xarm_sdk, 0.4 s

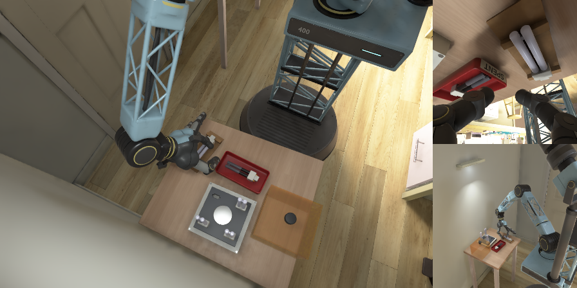R 614 -147 76, -49 35 -80, -64 -77 5, 29, tips 0 -27 176, 30 124 157, 0 25 178, -30 124 157. Camera 839 55 783, -33 -26 -91, -51 86 -6
arm.set_servo_cartesian([614.3, -146.8, 75.9, 176.3, 37.0, -41.8])
arm.set_gripper_position(163)
arm.move_thumb(0.0, -27.4, 176.0)
arm.move_index(30.3, 124.3, 157.1)
arm.move_middle(0.0, 25.1, 178.1)
arm.move_ring(-30.3, 124.3, 157.1)

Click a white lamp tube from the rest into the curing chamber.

arm.set_servo_cartesian([618.8, -184.0, 70.1, 179.9, 37.3, -11.5])
arm.set_gripper_position(162)
arm.move_thumb(0.0, -27.0, 175.8)
arm.move_middle(0.0, 24.5, 177.9)
